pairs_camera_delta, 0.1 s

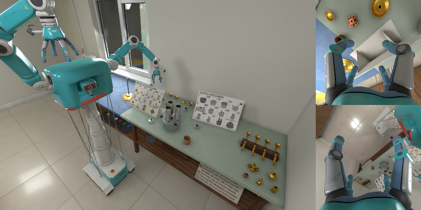R -451 -228 683, 0 83 55, 62 -44 66, 126, tips 0 -73 123, 72 0 123, 0 72 123, -72 0 123. L -12 -269 1608, 1 83 56, 83 30 -48, 84, tips 0 49 123, 49 0 123, 0 -49 123, -49 0 123. Base. Camera 970, 0 -84 -55

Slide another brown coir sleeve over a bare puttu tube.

R: position x=+0 y=+0 z=+0 thumb thumb_x=+0 thumb_y=+0 thumb_z=+0 index index_x=+0 index_y=+0 index_z=+0 middle middle_x=+0 middle_y=+0 middle_z=+0 ring ring_x=+0 ring_y=+0 ring_z=+0 | L: position x=-20 y=-16 z=+54 rotation rx=+0.0 ry=-6.7 rz=-4.4 grip=+1 thumb thumb_x=+0 thumb_y=+0 thumb_z=+0 index index_x=+1 index_y=+0 index_z=+0 middle middle_x=+0 middle_y=+0 middle_z=+0 ring ring_x=+0 ring_y=+0 ring_z=+0 | base forward=+0 left=+0 turn_left=+0.0
